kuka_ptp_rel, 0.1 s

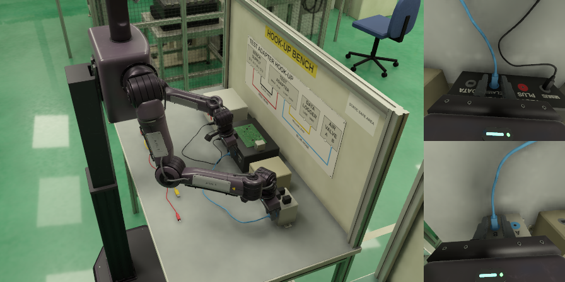R joints 5 15 31 79 -58 -71 27, 467 -437 58, 22 0 -98, 0 100 0, 29. L joints 23 2 -45 74 -43 -77 87, 470 -39 58, 21 0 -98, 0 100 0, 29. Torso joints 923. Base. Camera -128 -1338 1237, 29 74 -61, 93 -36 0

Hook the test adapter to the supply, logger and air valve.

R: PTP_REL {A1 0.12, A2 -1.20, A3 1.40, A4 1.57, A5 -1.37, A6 -1.74, A7 1.16}
L: PTP_REL {A1 -0.77, A2 -0.28, A3 0.93, A4 1.24, A5 -0.27, A6 -1.49, A7 0.53}
